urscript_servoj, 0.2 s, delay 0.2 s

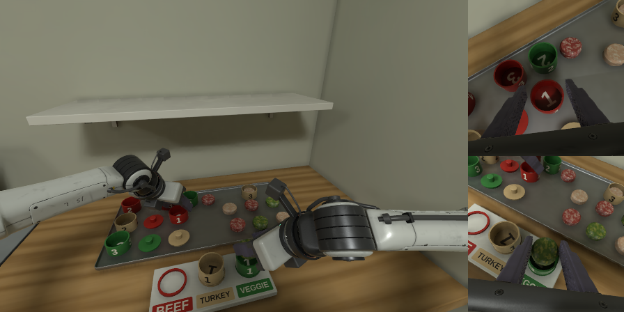R joints 82 58 -84 136 48 -69 -118, 482 -139 89, 65 25 -72, 37 -93 0, 46. L joints 92 16 -99 65 -103 49 31, 707 24 58, 55 -27 -79, -44 -90 0, 67. Torso joints 343. Base. Camera 160 -23 466, 88 -22 -41, -24 -97 0
servoj([1.4257, 1.0079, -1.4643, 2.3664, 0.8383, -1.2055, -2.0533]) # right
rq_move(163) # right
servoj([1.6063, 0.2719, -1.7228, 1.1333, -1.7987, 0.8625, 0.5332]) # left
rq_move(121) # left
set_torso([0.343])
set_base([0.000, 0.000, 0.0000])

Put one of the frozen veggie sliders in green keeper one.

servoj([1.3834, 1.0120, -1.4880, 2.3698, 0.7745, -1.1840, -2.0364]) # right
rq_move(168) # right
servoj([1.5774, 0.2703, -1.7342, 1.1280, -1.8228, 0.8340, 0.5438]) # left
